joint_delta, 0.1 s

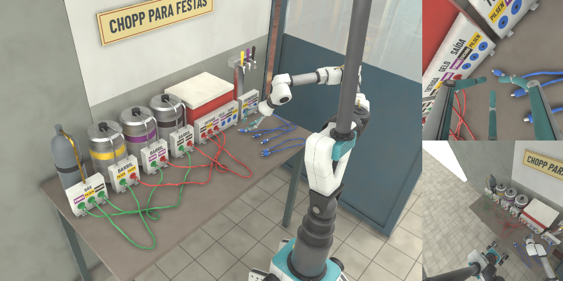R joints 104 63 -101 119 -114 59 46, 593 -183 874, 55 17 -82, -78 -24 -58, 34, tips 0 -23 200, 20 12 200, -20 12 200. Torso joints 266. Base. Camera -389 1072 1973, 56 -56 -61, -70 -71 1

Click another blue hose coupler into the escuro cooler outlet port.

R486528487441596446298501t500500500i500500500m500500500 B500500500
